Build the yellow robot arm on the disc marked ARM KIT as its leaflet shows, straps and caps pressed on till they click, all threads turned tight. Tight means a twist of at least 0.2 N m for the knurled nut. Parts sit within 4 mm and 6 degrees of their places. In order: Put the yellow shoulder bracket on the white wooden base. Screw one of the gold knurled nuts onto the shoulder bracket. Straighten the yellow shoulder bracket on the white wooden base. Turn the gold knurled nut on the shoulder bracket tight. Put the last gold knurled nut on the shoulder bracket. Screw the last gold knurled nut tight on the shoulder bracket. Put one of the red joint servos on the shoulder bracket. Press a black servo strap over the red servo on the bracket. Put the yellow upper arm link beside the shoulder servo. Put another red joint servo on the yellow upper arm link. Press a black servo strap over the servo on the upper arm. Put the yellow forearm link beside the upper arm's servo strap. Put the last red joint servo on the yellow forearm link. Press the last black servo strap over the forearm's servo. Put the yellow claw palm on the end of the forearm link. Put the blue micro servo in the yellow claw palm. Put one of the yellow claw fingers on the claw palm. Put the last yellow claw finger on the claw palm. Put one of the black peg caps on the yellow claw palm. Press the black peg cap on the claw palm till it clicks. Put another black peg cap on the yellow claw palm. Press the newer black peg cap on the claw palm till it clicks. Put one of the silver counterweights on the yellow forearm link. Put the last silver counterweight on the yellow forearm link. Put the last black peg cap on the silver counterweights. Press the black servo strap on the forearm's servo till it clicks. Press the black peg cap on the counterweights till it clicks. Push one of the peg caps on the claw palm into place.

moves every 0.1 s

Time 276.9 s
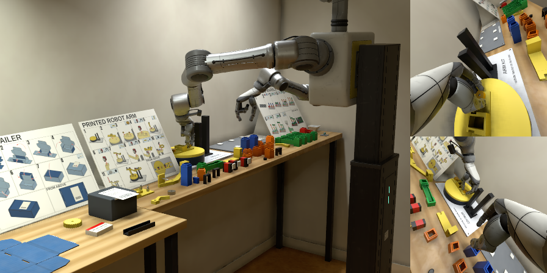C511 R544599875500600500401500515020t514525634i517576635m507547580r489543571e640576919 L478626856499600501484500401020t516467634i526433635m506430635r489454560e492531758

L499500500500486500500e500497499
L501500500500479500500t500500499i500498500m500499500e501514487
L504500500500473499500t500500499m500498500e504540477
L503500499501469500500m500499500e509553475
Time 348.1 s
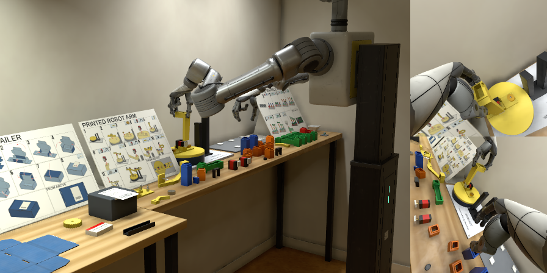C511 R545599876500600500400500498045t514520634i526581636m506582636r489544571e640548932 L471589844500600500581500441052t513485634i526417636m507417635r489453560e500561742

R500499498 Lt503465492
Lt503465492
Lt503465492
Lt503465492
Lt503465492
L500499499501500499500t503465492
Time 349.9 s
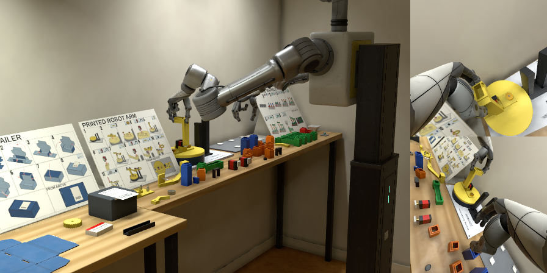C511 R544599875500600500400500498045t514520634i526581636m506582636r489544571e639549932 L470596844504600502581498441052t513485634i526417636m507417635r489453560e502564741

L501505499t504466492
L501504499t504466492
Lt504465492
Lt504465492
Lt503465492
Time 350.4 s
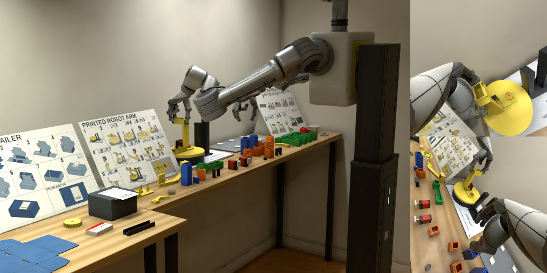C511 R544599875500600500400500498045t514520634i526581636m506582636r489544571e639549932 L470596844504600502581498441052t513485634i525417635m507417635r489453560e502564741

Lt503465492
L501499499t503465492
Lt503465492
Lt503465492
Lt503465492
L501499499t503465492
Lt503465492
Lt503465492
Lt503465492
Lt502474495i499513498m499513497
L501500500t500491499i500505499m500504499
L502501500t500501500i500499500m501500500
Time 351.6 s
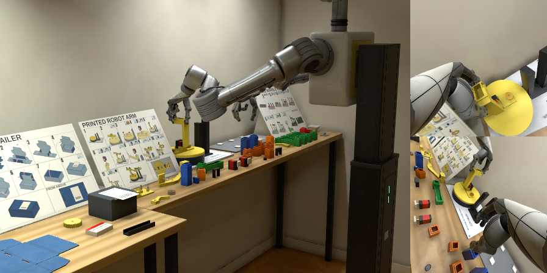C511 R544599875500600500400500498045t514520634i526581636m506582636r489544571e639549932 L470596844504600502581498441053t513486634i526417635m507417635r489453560e502564741

Lm500499500
Li500499500
L501501499t500500499i500499500m500499500
Lt500502500i500497500m500497500
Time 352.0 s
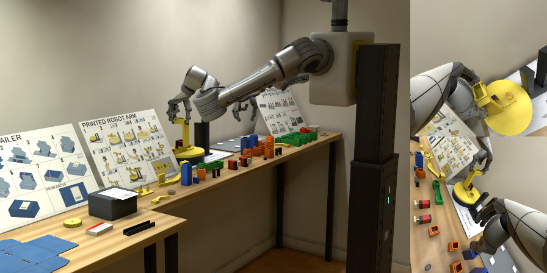C511 R544599875500600500400500498045t514520634i526581636m506582636r489544571e639549932 L470597844504600502581498441057t512488634i526415635m507415636r489453560e502565741

Lt499505500i500494500m500493500r500501503
Lt499505500i500493500m500492500r500501505
Lt500502500m500495500r500501506
Lr500501506
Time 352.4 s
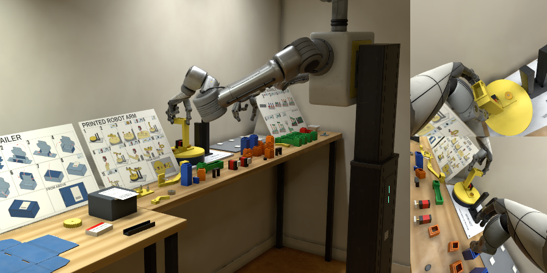C511 R544599875500600500400500498045t514520634i526581636m506582636r489544571e639549932 L470597844504600502581498441069t512492634i526408635m507407636r489454565e502565741

Lt500499500r500501505
Lr500502504
hold
R500500498t500501500i500496499m500498499 L501497499
